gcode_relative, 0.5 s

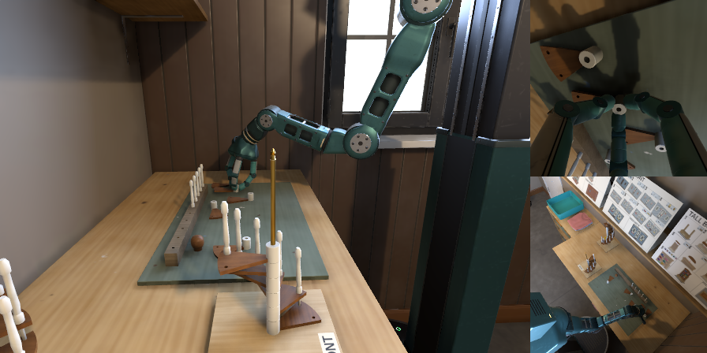R 536 -157 32, 25 8 -97, -72 68 -13, 12, tips 0 -14 152, 13 8 152, -12 7 152. Base. Camera 473 779 337, -3 -96 -28, -100 3 -1

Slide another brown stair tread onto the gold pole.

G91 G1 X0.1 Y0.4 Z9.1 A0.0 B0.0 C0.0 S0.2
